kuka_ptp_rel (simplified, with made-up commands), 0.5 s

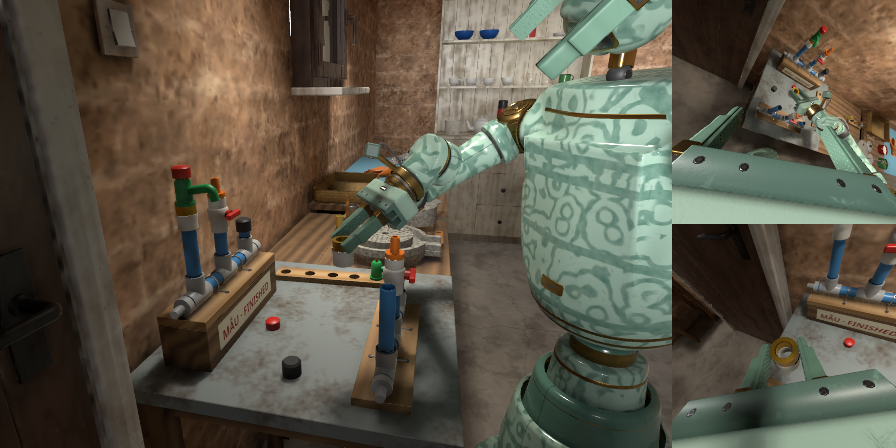R joints 66 12 -60 111 51 -118 -84, 575 -7 1001, 80 11 -59, 15 -99 1, 37. L joints 115 61 -48 110 -109 117 9, 436 237 1285, 48 -48 -73, -32 -87 36, 110. Torso joints 277. Base. Camera 729 627 1242, -21 -93 -31, -98 22 -1

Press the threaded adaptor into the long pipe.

R: PTP_REL {A1 -5.54, A2 -10.88, A3 -4.36, A4 0.86, A5 -3.26, A6 -15.49, A7 13.16}
R: GRIP(0.0)
L: PTP_REL {A1 0.02, A2 -0.08, A3 -0.04, A4 -0.02, A5 -0.05, A6 0.00, A7 0.04}
